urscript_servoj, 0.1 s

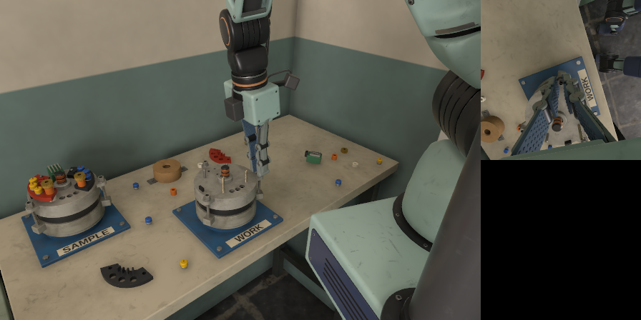R joints -66 31 -45 127 24 35 77, 379 130 127, 3 -14 -99, -96 -29 1, 10. Torso joints 377. Base. Camera -203 349 513, 82 -25 -52, -29 -96 0
servoj([-1.1443, 0.5379, -0.7938, 2.2101, 0.4251, 0.6028, 1.3411])
rq_move(237)
set_torso([0.377])
set_base([0.000, 0.000, 0.0000])

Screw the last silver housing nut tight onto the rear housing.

servoj([-1.1837, 0.6201, -0.8837, 2.1555, 0.5464, 0.7232, 1.6904])
rq_move(255)
